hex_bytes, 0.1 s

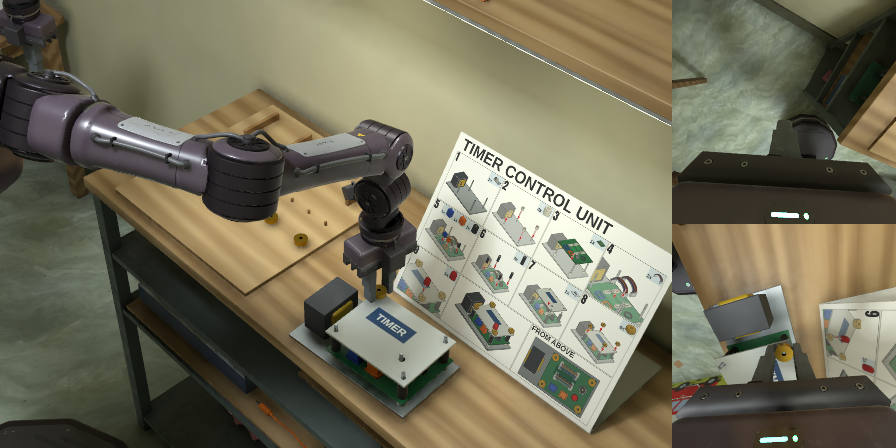R 67 1220 1215, 0 100 0, 81 0 58, 25. L -597 1172 1787, 0 100 0, 89 0 -45, 0. Base. Camera 1307, 0 66 75, 100 0 0

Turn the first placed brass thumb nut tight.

8008008008057FAAB2FFF800800800800800800FFB800800800
